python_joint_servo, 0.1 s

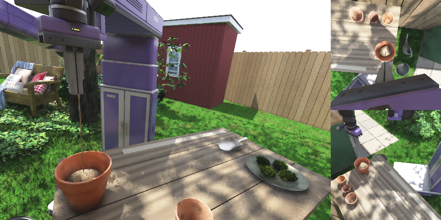R joints 4 101 -78 102 103 -99 37, 660 347 334, 0 0 -100, 90 -44 0, 1. Torso joints 410. Camera 964 645 415, -93 -22 -30, -26 96 9
arm.servo_j([0.067, 1.763, -1.353, 1.785, 1.806, -1.736, 0.641])
arm.gripper.move(0.001)
torso.move(0.410)

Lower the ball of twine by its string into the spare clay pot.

arm.servo_j([0.068, 1.742, -1.368, 1.798, 1.784, -1.722, 0.647])
arm.gripper.move(0.000)
